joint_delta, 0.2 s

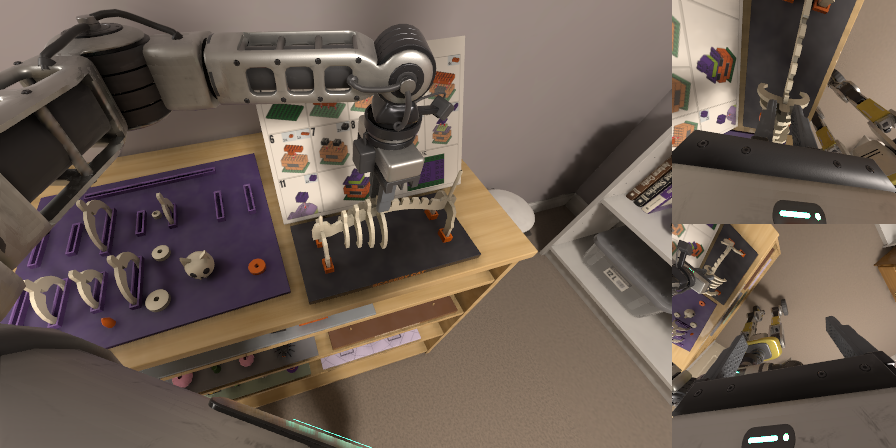R joints 167 40 -126 86 -37 115 -140, 316 -250 553, 0 0 -100, 0 -100 0, 110. L joints 82 22 -87 94 -98 90 16, 440 46 147, 1 -1 -100, -83 -55 0, 22. Torso joints 481. Base. Head 17 53. Camera 111 21 505, 58 17 -80, 29 -96 0

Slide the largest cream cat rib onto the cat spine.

R500500500500500500500500 L506501505503506506501506
